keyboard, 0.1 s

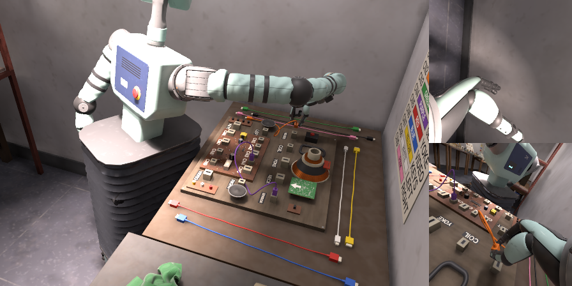R 352 714 1198, -12 95 -30, -93 0 37, 3, tips 12 29 104, 13 51 105, 6 38 53. L -381 1024 1452, 73 -35 59, 17 -74 -65, 81, tips 13 10 103, 18 -89 104, 3 -90 105. Base. Camera 1613, 2 56 82, 100 -4 0

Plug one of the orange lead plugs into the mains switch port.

R> a1 f4 w1 x3 thumb 0 -1 0 index 0 2 1
